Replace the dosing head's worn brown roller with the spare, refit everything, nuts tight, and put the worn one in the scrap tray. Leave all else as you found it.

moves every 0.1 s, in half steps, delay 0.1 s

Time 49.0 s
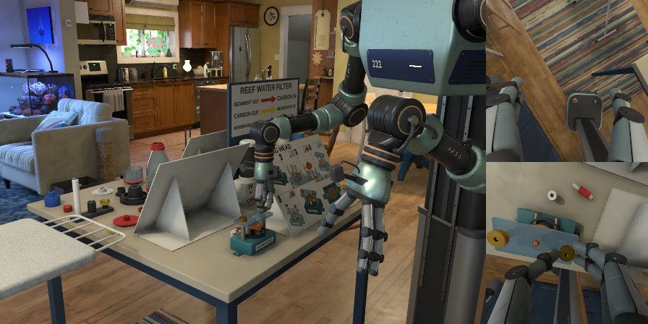C514 R518614569501600500538500593020t500480646i512516646m488516647e586542604 L545577421467594490469500595126t500575645i512426647m488426647e631555451

Rt500503499i500499500m500498499
Rt500510497i500497498m500495498
Rt500515495i500493497m500491497
R496504500500498500500t500517494i500490496m500489496
R496504502500462500500t500515494m500489495
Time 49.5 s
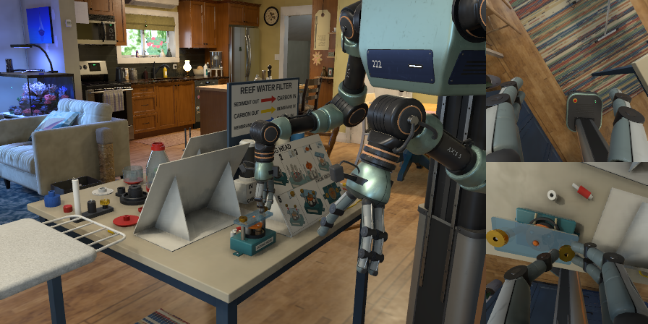C514 R518614569501600500537500593016t500481645i512514646m488514647e586543604 L545577421467594490469500595126t500575645i512426647m488426647e631555451

R499504503500416500500t500511496i500492497m500490496
R499502503500394500500t500510497i500493498m500491497
R497502504500388500500t500511496
R496504502500384500500t500513495i500491497m500490496
R498504501500388500500t500515494i500491496m500489496
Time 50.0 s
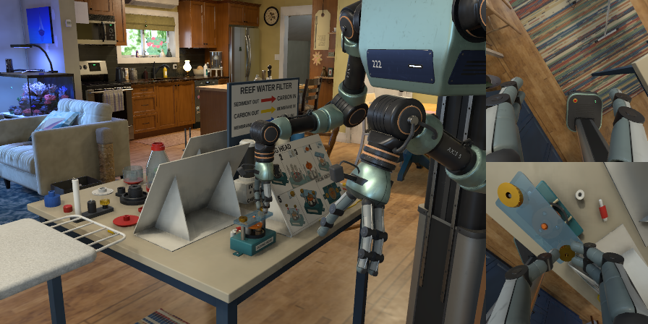C514 R518614569500600500466500594016t500481646i512513646m488514647e586543604 L545577421467594490469500595126t500575645i512426647m488426647e631555451

R499504503499388498500i500490496
R497504504499384498500t500515494
R497502504500386500500
R497502504500386500500
R497504504499388498500
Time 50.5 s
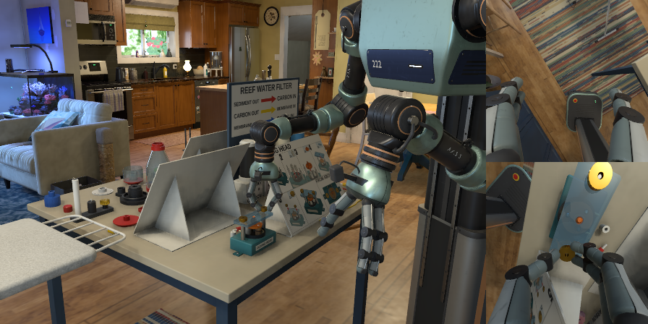C514 R518614569500600500401500515015t500481645i512513646m488514647e586543604 L545577421467594490469500595126t500575645i512426647m488426647e631555451

R497504504499388498500
R497502504500388500500
R497502504500386500500
R497504504500388500500
R496504504499386498500
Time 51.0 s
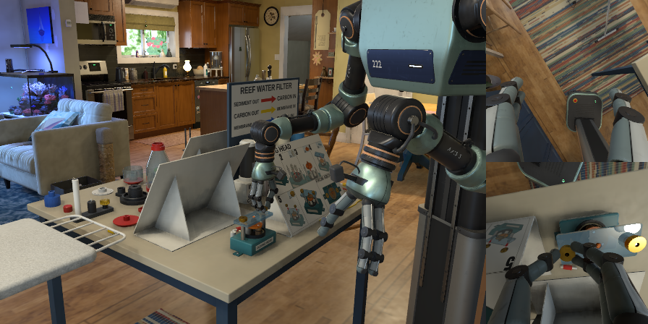C514 R518614569500600500439500421015t500482645i512513646m488514647e586543604 L545577421467594490469500595126t500575645i512426647m488426647e631555451

R495502503499388498500
R496502502500388500500
R496502502500386500500
R496504502500388500500m500488495
R496504502500388500500
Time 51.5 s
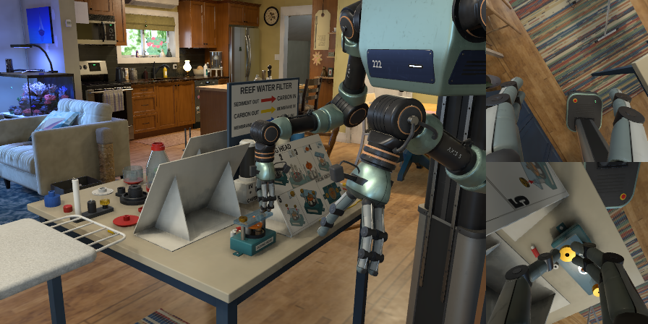C514 R518614569501600500540500408015t500482645i512513646m488514647e586543604 L545577421467594490469500595126t500575645i512426647m488426647e631555451

R496502502500386500500
R496502502499386498500
R496502502499386498500
R496502502498386501500
R496502502498416501500
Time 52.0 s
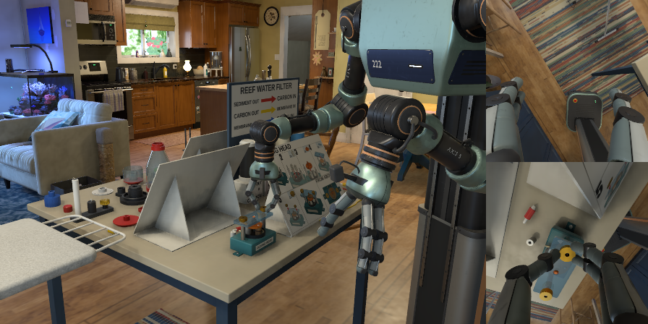C514 R518614569501600500599499490015t500482645i512513646m488514647e586543604 L545577421467594490469500595126t500575645i512426647m488426647e631555451

R498504501500464500500
Rt500512496i500491497m500489496
Rt500510497i500493498m500491497
R496502502500500500500t500509497
R496502502500502500500t500505499i500497499m500496499
R496504502500506500500t500500499i500500499m500500499
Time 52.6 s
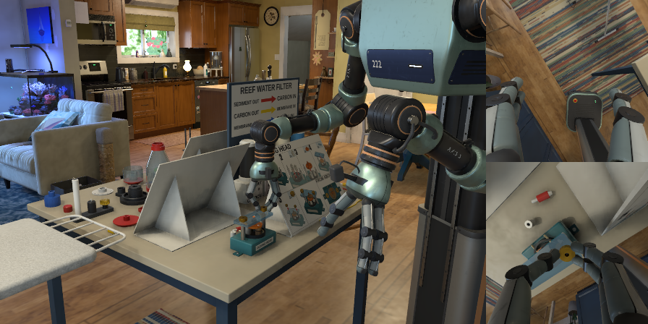C514 R518614569500600500596500528016t500481646i512513647m488514647e586542604 L545577421467594490469500595126t500575645i512426647m488426647e631555451

R496504502500536500500t500499500i500502500m500501500
R496504502500578500500t500498500i500503500m500502500
R498504501500604500500t500496500i500504500m500503500
R498504501500608500500t500495500i500507500m500507500
R496504502500610500500t500497500m500506499
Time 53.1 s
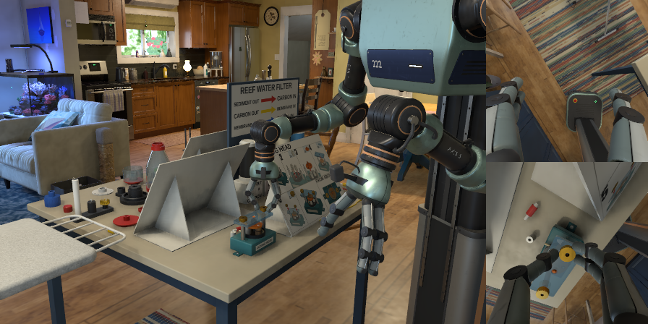C514 R518613569500600500597500477022t500478646i512517647m488517647e586542604 L545577421467594490469500595126t500575645i512426647m488426647e631555451

R496504502500610500500t500499500
R496504502499612498500t500501500m500501500
R498504501499614498500
R498504501500614500500
R498504501502612499500
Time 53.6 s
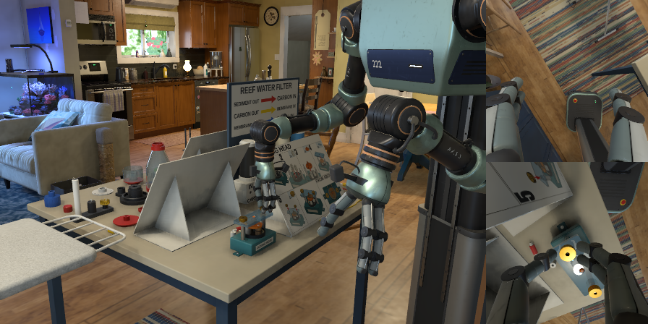C514 R518613569500600500528500404030t500476646i512522647m488523647e586542604 L545577421467594490469500595126t500575645i512426647m488426647e631555451

R496504502502612499500
R496504500500612500500
R498504501500612500500
R498504501500614500500
R496504502500614500500
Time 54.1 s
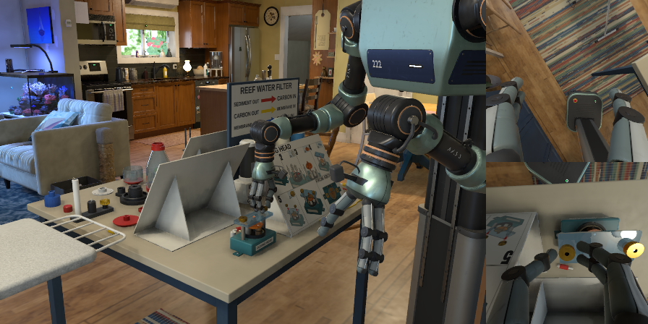C514 R518613569500600500430500428029t500476646i512522647m488522647e586543604 L545577421467594490469500595126t500575645i512426647m488426647e631555451

R496504502500614500500
R496504502500612500500
R496504502500612500500
R498504501500612500500
R498504501500610500500
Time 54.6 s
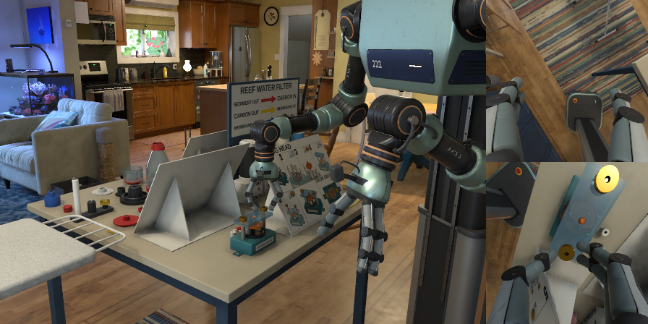C514 R518614569500600500407500536029t500476646i512522647m488522647e586542604 L545577421467594490469500595126t500575645i512426647m488426647e631555451

R498504501500612500500
R496504502500612500500
R496504502500612500500
R496504502500612500500
R496504502500610500500
